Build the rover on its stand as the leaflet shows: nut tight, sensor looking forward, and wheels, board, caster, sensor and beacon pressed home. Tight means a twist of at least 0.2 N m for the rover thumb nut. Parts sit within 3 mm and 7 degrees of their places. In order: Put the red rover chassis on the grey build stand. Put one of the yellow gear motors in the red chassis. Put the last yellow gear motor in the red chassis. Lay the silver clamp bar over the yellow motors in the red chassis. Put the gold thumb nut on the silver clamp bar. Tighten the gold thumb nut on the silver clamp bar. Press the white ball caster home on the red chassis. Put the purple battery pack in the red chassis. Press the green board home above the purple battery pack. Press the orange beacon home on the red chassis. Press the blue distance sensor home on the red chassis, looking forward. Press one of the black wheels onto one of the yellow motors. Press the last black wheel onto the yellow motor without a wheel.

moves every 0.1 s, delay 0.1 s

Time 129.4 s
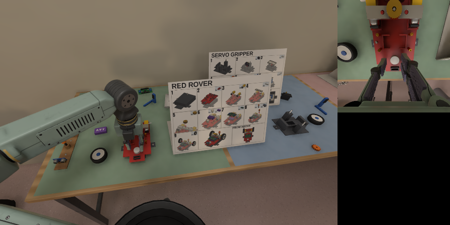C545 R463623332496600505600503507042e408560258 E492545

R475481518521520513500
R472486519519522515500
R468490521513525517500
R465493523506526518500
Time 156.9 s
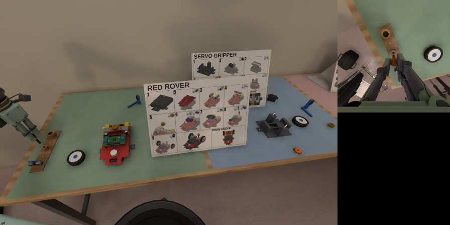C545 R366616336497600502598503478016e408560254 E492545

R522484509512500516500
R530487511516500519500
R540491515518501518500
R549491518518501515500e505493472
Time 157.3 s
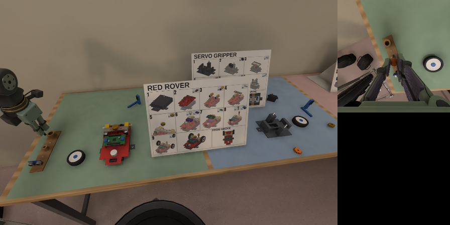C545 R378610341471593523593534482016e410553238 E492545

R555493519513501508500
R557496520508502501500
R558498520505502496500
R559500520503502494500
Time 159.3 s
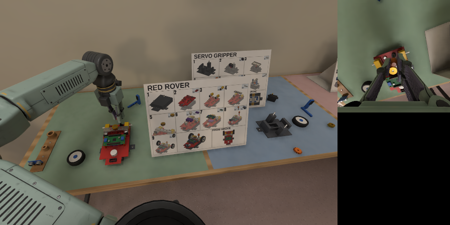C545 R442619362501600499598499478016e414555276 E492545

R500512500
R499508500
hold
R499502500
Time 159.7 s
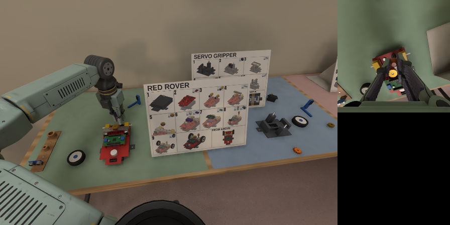C545 R442621363501600500598499478016e413556277 E492545

R499499500
R499498500
hold
R500498499
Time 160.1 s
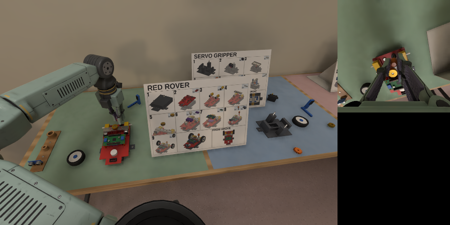C545 R442621362501600500598499478016e413556276 E492545

hold
hold
R500501500
R500503500500500500514
R500502500500500500511
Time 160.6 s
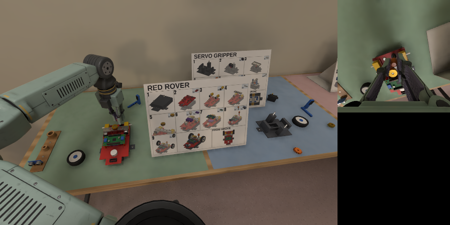C545 R442621362501600500598499478016e413556276 E492545

hold
hold
hold
hold
R500488500
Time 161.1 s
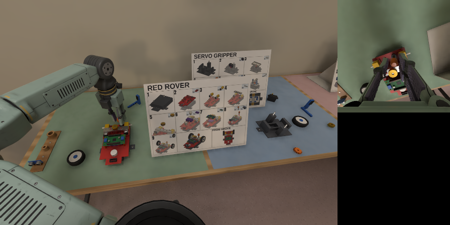C545 R442621362501600500598499478027e413556276 E492545

R498477499502501501500
R486477493510506506500
R472484486518512512500
R461492480520517518500
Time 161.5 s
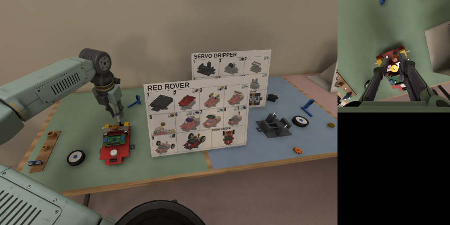C545 R437614360495599510596508473027e411551264 E492545

R456496477518519521500
R451498473511521521500
R447500469503521521500
R445502469495521518500
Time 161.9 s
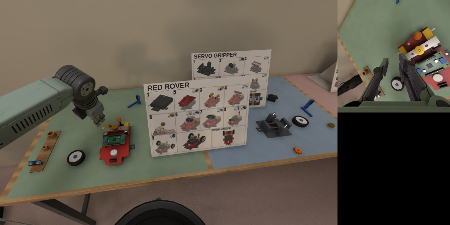C545 R418612349473590535577542451027e411551238 E492545

R446504469489521515500
R445505468487521514500
R444507467485521511500
R447510467481521504500
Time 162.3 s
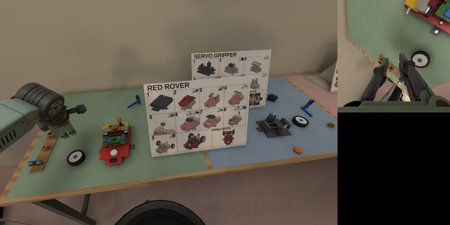C545 R394614335464588532547547425027e413551225 E492545

R450512469478521495500
R456515473478520487500e491514517
R462519476479518481500
R473523482484514482500
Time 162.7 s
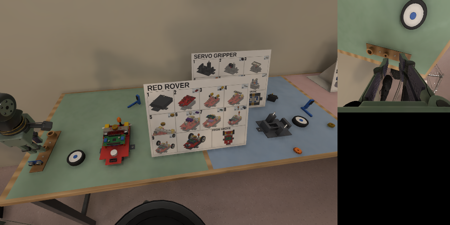C545 R373619322482598512523516404027e410556231 E492545

R482525488490510487500
R492516494495505494500
R498505498
hold
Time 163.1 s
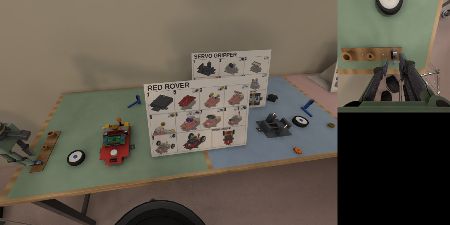C545 R367627318500600501513500401027e408562237 E492545

hold
R501511499501499500500
R502521498
R502521499501499500500
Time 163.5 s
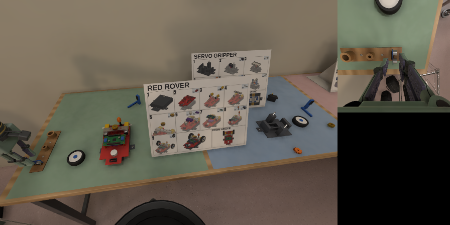C545 R367630317500600501514501401027e408564236 E492545

R501514500
R500506500
hold
hold
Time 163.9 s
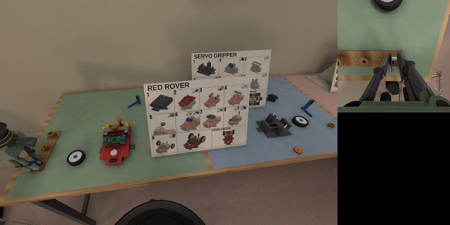C545 R367635317500600502514502401027e407566235 E492545

R500500500500500500473
hold
hold
hold
hold
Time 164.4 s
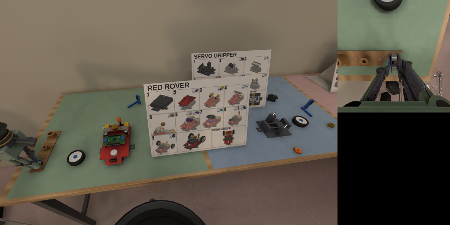C545 R367635317500600502514502401013e407566235 E492545

hold
hold
hold
R500495500
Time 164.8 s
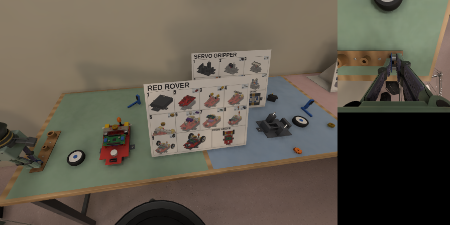C545 R367635317500600502514502401012e407566235 E492545

R500485500
R500477500
R500475500
R500482499
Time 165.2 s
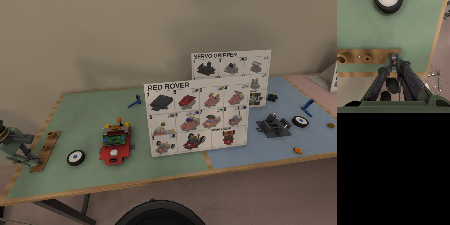C545 R367628317500600502514502401012e408562235 E492545

R500491500
hold
hold
hold
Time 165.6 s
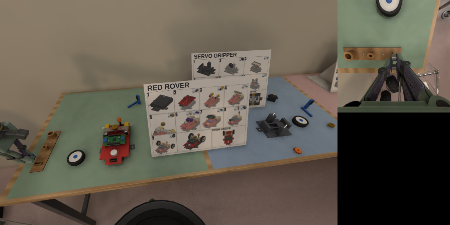C545 R368625317500600502514502401012e408561235 E492545

R505492500502500504500
R510483500505500509500
R519480500508500515500
R528483501511500519500
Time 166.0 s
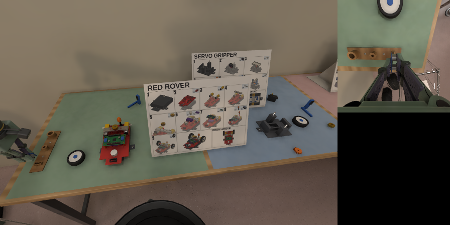C545 R370620317490599506514508401012e411555227 E492545

R538486501513500520500
R547488501514501518500e516495462
R555491501511501511500e509507472
R558494501506501503500e504505486
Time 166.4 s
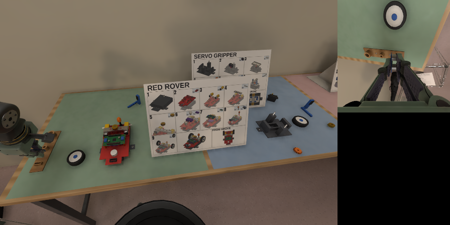C545 R388614318463590524508529405012e417552212 E492545

R559497501503501498500
R561500500501501495500
R562503500498502491500
R560506500495502487500
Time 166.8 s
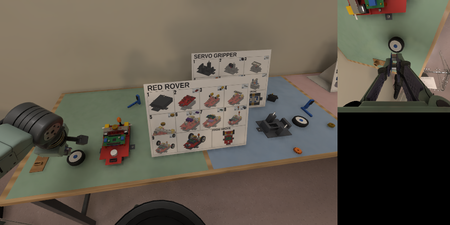C545 R414613318466589529508534406012e418550213 E492545

R559510499488501482500
R556513498482501478500
R545517499482501481500
R531519500485500486500
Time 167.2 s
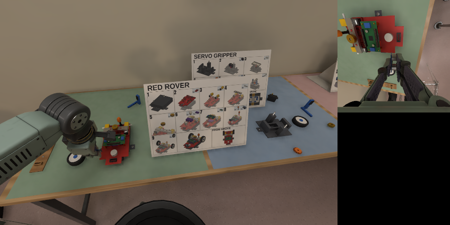C545 R438618318490599513513514402012e413549227 E492545

R515512500491500492500
R505504500
hold
hold
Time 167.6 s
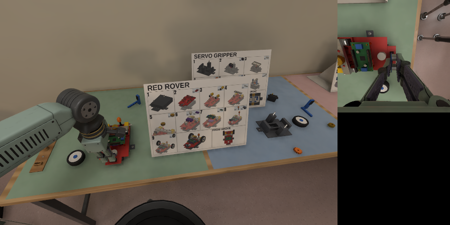C545 R444622317500600502513502401012e411551233 E492545

R500502500503500497500
R500504499507500494500
R500504498509499492500
R500504499510499491500
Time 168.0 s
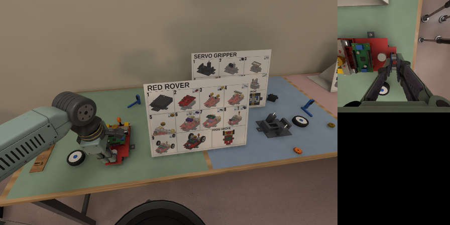C545 R444623317505600508514508401012e411557225 E492545

R499505499510500492500
R499505499508500493500
R500505499504500496500
R500506499
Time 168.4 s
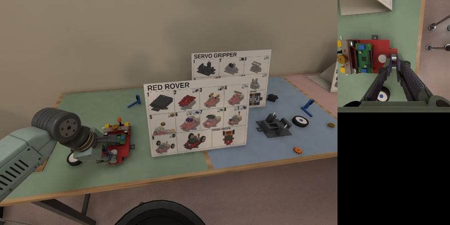C545 R444625317516596521516518403012e412566216 E492545

R500505499
R500502498
R499500500496500499500
R498499502491500499500
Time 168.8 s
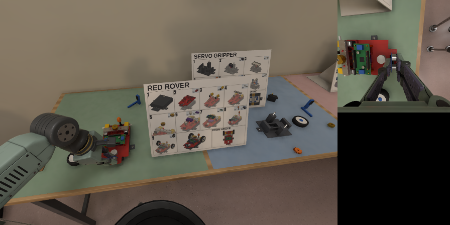C545 R444626316517596521516518403012e412566217 E492545

R498500502490501500500
R499500502491501502500
R500500502492500506500
R502501502492500510500
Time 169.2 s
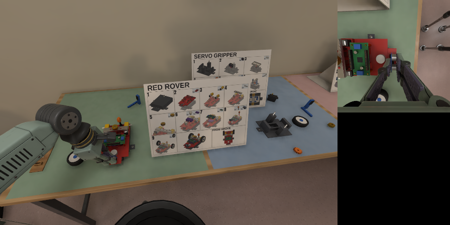C545 R443626317516599507515505401012e410560227 E492545

R503502502494500511500
R503503502496500510500
R503505501
R502506500
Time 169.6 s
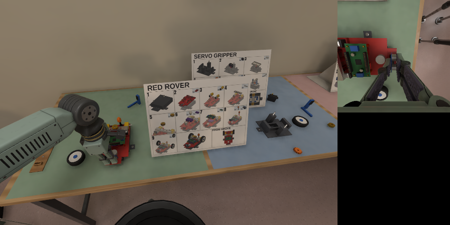C545 R444627318501600499515499401012e410553236 E492545

R501504500500500500500
hold
R500500500
R500497500
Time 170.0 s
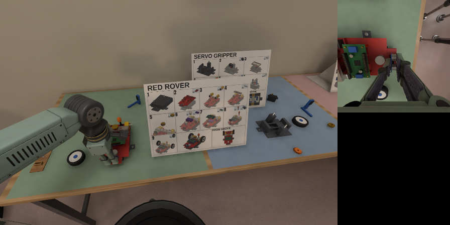C545 R444628318501600499515499401012e410553236 E492545

R500497500
hold
hold
hold
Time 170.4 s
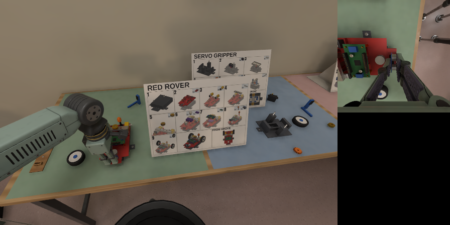C545 R444627318501600498515498401012e410553236 E492545

R500501500
R500502500500500500514
R500502500500500500511
hold
hold
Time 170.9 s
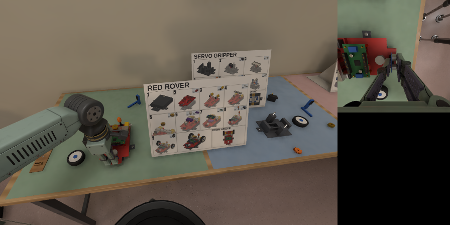C545 R444628318501600499515498401020e410553236 E492545

hold
hold
R500488500
R497477501502502502540
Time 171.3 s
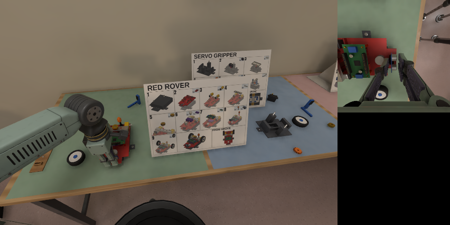C545 R444626318501600498515498401023e410552236 E492545

R487477503510508509540
R476484505516515516540
R465489507515520519540
R458493508511524520540
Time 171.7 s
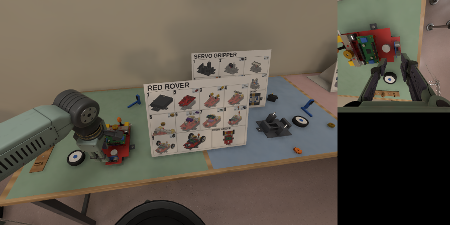C545 R435618320482597518493517402044e413550225 E492545

R453499509504527519536
R449504509499529519500
R449512509498527520500
R452519508498525521500
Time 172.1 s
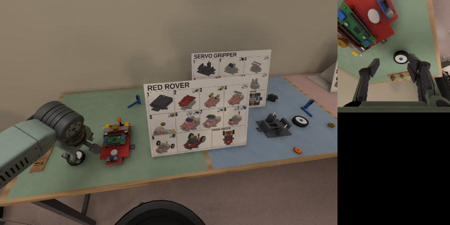C545 R414620324466589531451511414080e415554218 E492545

R465524505500518518500
R480525503502511513500
R492517502
R498507501501501502500
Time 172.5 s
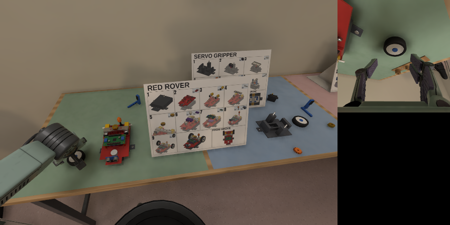C545 R403629326456581539434500425080e414559215 E492545

hold
hold
R500511498
R500521497
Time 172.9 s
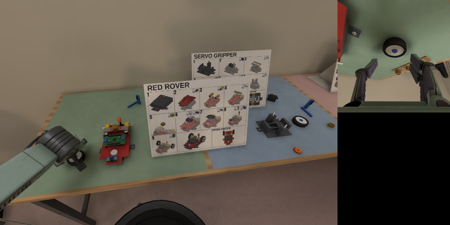C545 R403631325456581539434500425080e414560215 E492545

R500520498
R501513499
R501507500
hold
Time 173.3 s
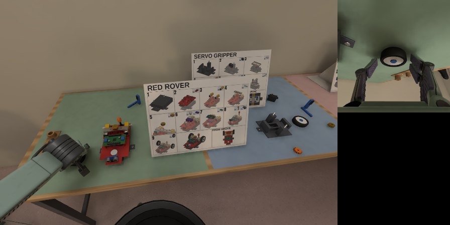C545 R403637325456581539434500425080e413564215 E492545

R500500500
R500500500500500500472
R500500500
R500500500
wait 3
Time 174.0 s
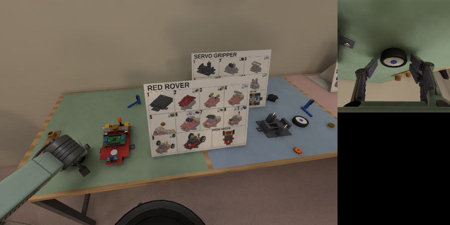C545 R403637325456581539434500425076e413564215 E492545

hold
hold
hold
hold
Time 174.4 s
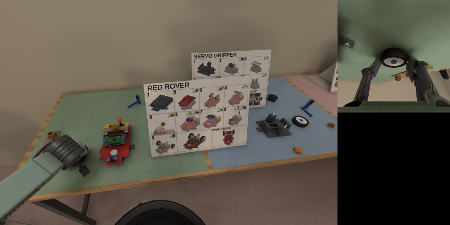C545 R403637325456581539434500425063e413564215 E492545

R500498500
R500489500
R500480500
R500476500
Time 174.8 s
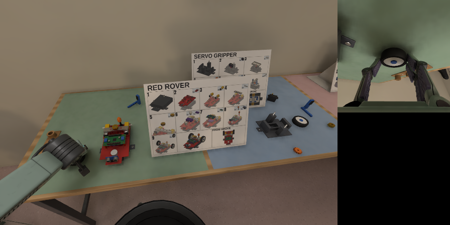C545 R403634325456581539434500425063e414561215 E492545

R500478500
R499486500
hold
hold
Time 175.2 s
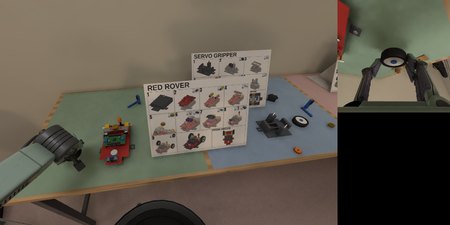C545 R403627325456581539434500425063e415557214 E492545

hold
R500492502503495497500
R499485505507490493500
R498485508512485488500
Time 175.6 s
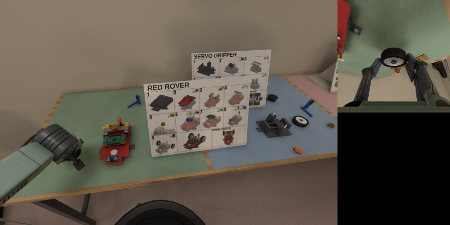C545 R403624325456581539438505422063e415557214 E492545

R497488511516480484500
R497491512517477483500
R497493512516476482500
R497495512516477482500
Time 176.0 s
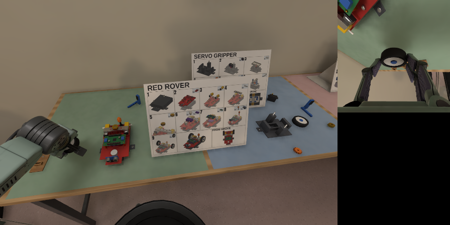C545 R402620330462581545469535412063e414566213 E492545

R497497512516477482500
R497498512516477482500
R498498512516477481500e497530502
R497499512515478480500
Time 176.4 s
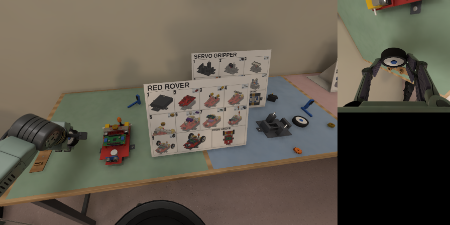C545 R401618335468579552513558420063e412577214 E492545

R497500512514478480500
R497501512514478480500
R497501512514478479500
R497502512514479478500
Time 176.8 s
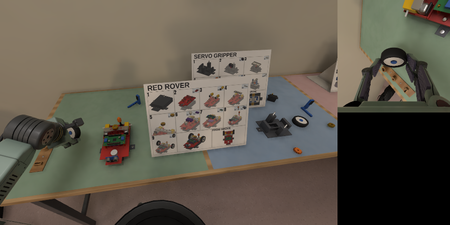C545 R399618340473576559555563444063e412589216 E492545

R497504511514479478500
R498504511514480478500
R497505512515481477500
R497507512515482476500
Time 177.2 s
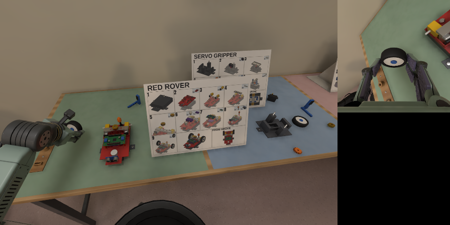C545 R398620346478571567586547478063e414602218 E492545

R497509511515483475500
R497513510514485475500
R498518510514487476500
R499524507510491484500
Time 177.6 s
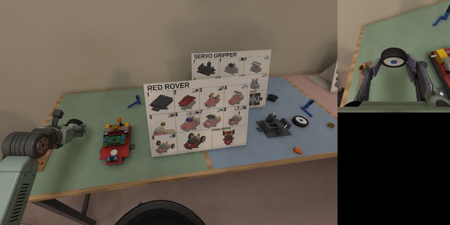C545 R397625350486562577599512508063e420619219 E492545

R500527503505496492500
R500523501
R500515500
hold
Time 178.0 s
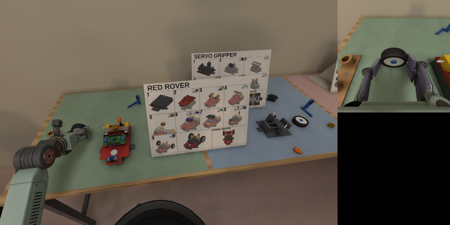C545 R397635352488557581599500514063e425627219 E492545

hold
R500501500499500500514
R500501500499500500510
hold
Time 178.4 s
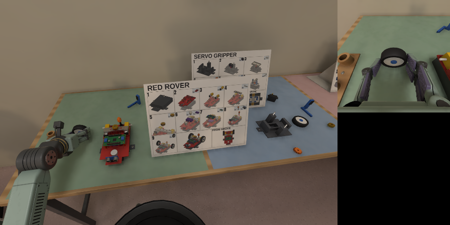C545 R397636352488558581599500514065e425627219 E492545

hold
R500500500499500500500
R500500501493500499500
R499500502486500498500
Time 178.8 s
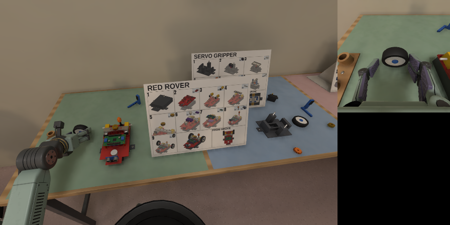C545 R397636352488560579599500514073e423625220 E492545

R499500503478500497500
R499500504472499496500
R499498505469499496500
R500497505468500496500
